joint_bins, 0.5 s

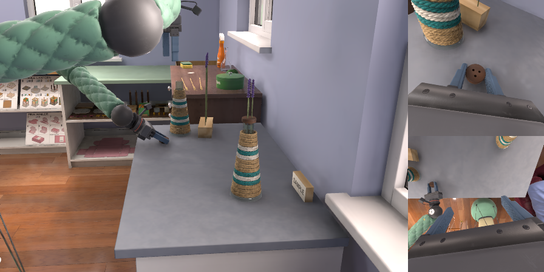R joints 104 28 -85 99 -76 99 -107, 740 -2 414, 0 0 -100, 0 -100 0, 110. L joints 75 62 -105 118 8 -56 -87, 780 323 17, 82 3 -57, 3 -100 0, 41. Torso joints 628. Base. Camera 462 -1205 574, 29 90 -33, 95 -31 0

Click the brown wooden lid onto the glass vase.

128 128 128 128 128 128 128 255 135 130 132 133 140 118 124 75 128 128 128 128
